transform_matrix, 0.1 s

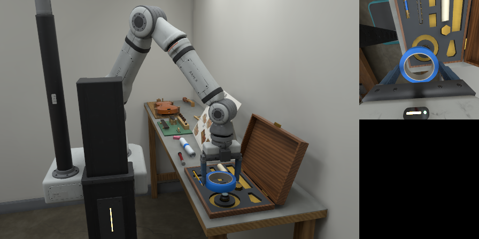R -256 -356 116, 1 1 -100, -1 -100 -1, 99. Base. Camera -1103 -69 582, 94 -17 -29, -19 -98 -1
matrix: 1.000 -0.010 0.006 -0.256 -0.010 -1.000 0.005 -0.356 0.006 -0.005 -1.000 0.116; gripper: 0.099
base: 0.000 0.000 0.000

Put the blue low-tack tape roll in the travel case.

matrix: 0.999 0.042 0.006 -0.236 0.042 -0.999 -0.003 -0.375 0.006 0.003 -1.000 0.099; gripper: 0.095
